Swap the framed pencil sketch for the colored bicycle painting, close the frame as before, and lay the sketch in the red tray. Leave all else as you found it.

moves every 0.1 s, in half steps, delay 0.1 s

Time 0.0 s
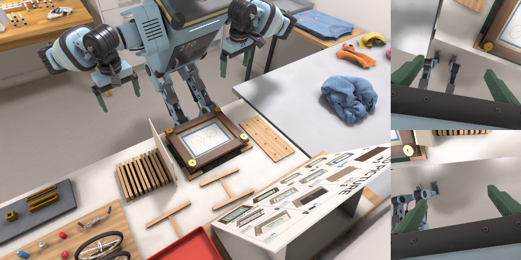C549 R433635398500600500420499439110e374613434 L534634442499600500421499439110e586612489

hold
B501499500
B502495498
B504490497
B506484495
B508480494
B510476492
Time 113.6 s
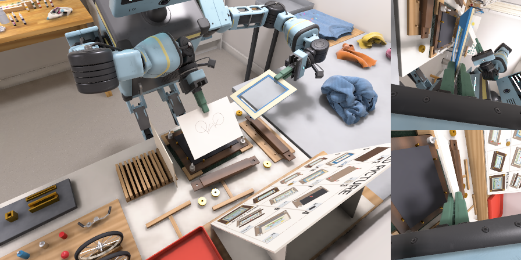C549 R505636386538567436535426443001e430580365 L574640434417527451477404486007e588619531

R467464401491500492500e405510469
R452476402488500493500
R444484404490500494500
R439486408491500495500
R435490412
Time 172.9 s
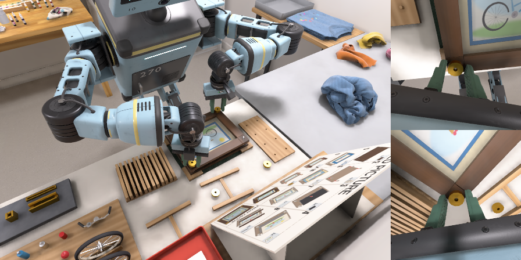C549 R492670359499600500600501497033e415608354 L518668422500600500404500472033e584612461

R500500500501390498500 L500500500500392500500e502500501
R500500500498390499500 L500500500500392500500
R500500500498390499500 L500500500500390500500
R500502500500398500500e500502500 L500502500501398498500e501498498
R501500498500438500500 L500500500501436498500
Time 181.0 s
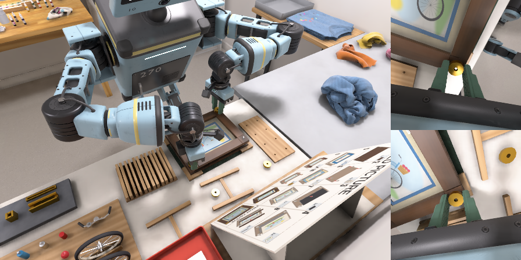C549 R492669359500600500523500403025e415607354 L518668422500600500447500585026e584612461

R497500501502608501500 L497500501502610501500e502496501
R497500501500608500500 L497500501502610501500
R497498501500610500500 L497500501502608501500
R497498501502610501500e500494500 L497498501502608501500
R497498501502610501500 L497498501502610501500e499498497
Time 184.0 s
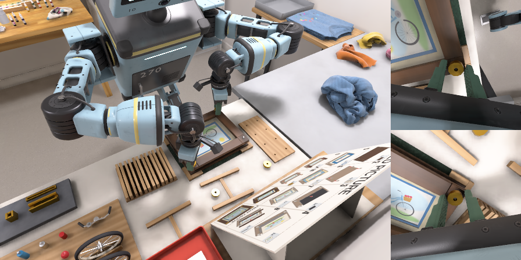C549 R492669359500600500484500401032e415606354 L517668422499600500484500599033e584612461

R500500500498390499500 L500500500500392500500
R499500502498390499500 L500500500498392499500
R499500502500392500500e500502500 L500500500500390500500e500498500
R501500498500392500500 L500500500500390500500
R501500498500390500500 L500500500500390500500
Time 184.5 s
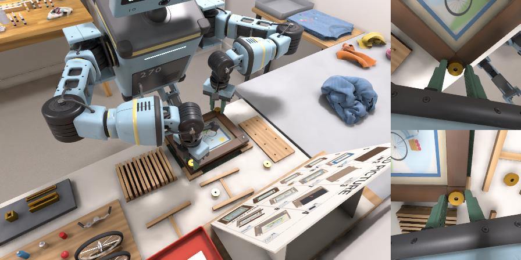C549 R492669359500600500584500445032e415607354 L517668422500600500403500526033e584612461

R500502500500390500500e498502499 L500500500500390500500e500498500
R500500500499390497500 L501500498500390500500
R500498500499390497500 L500500500500392500500
R500500500500392500500e500500500 L499500502500392500500e498498499
R500500500500392500500 L500500500501390498500
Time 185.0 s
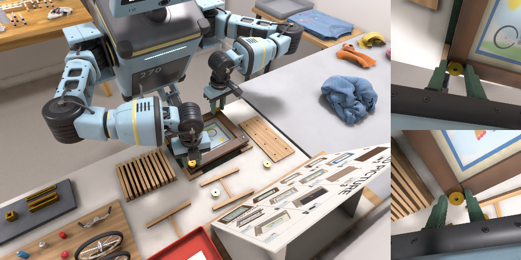C549 R492669359500600500593500536032e414609354 L518668422500600500422500437033e584612461

R500500500500390500500 L500500500500390500500
R500502500500396500500e500502500 L500500500498396499500
R500500500500434500500 L500500500498434499500
R500498500500480500488 L500500500500480500487
R500500500500536500500 L500500500500536500500
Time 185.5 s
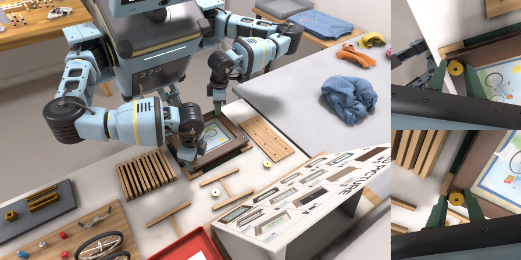C549 R492669359500600500529500596032e415609354 L518668422500600500502500400033e584612460

R499500497500580500500 L500500500500580500500e500494500
R498500499500600500500 L500500500500600500500
R499500497499604502500e502490501 L500500500500604500500
R499500497499604502492 L500500500502604501492
R499500497499606502500 L500500500502604501500
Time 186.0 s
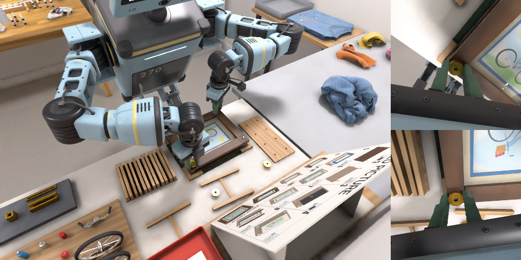C549 R492669359500600500583500556026e415608354 L518668422500600499438500421026e584612461

R499500497499606502500e502494501 L500500500500604500500e498496499
R498500499499604502500 L500500500500604500500
R498500499499604502500 L498500499500604500500
R498500499499604502500e502492501 L498500499500604500500
R498500499501604503500 L498500499500604500500
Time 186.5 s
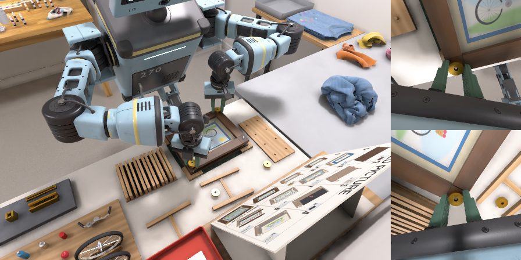C549 R492669359500600500592500461026e414608354 L518668422500600499400500509025e584612461

R498500499501604503500 L498500499500604500500
R498500499502604501500e498496499 L498500499500604500500e500496500
R498500499502604501500 L498500499500602500500
R498500499502604501500 L498500499502602501500
R498500499502604501500e502490501 L498500499502604501500
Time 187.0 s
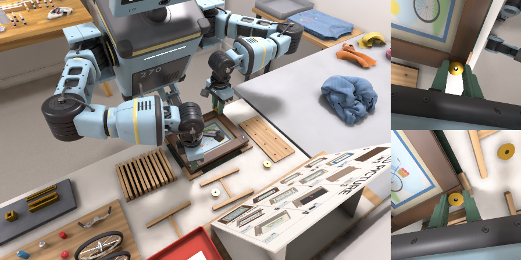C549 R492670359500600500518500402026e415606354 L518668422500600499452501588025e584612461

R498500499502604501500 L497500501500604500500
R497498501502604501500 L497498501500604500500e502496501
R497498501502604501500 L500498500500604500500
R497498501502604501500 L500498500502604501504
R497498501502604501500 L500498500502604501500
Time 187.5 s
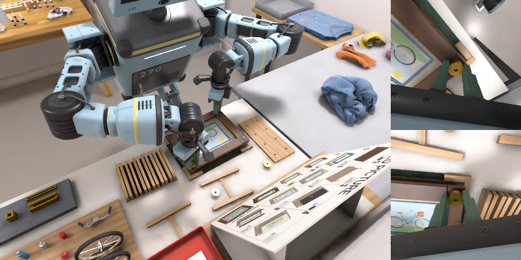C549 R492670359500600500427500431026e415605354 L518668422500600500548500588024e584612461

R499498502502600501500e500492500 L498498499500600500500e499494497
R500498500500566500500 L498498499500566500500
hold
R498498499500504500500
L498498499
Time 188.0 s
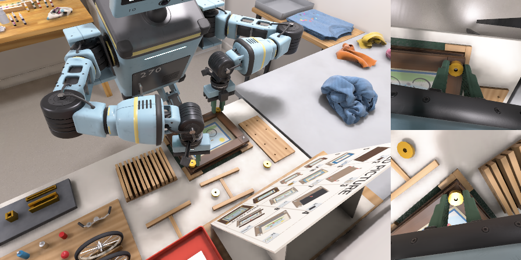C549 R492670359500600500400500492025e415604354 L518668422500600501592500539025e584612461

hold
hold
R500498500500530500500 L498498499499532502500
R500498500500554500500 L498498499499556502500
R500500500500538500500 L498498499500540500500
L497500501500516500490
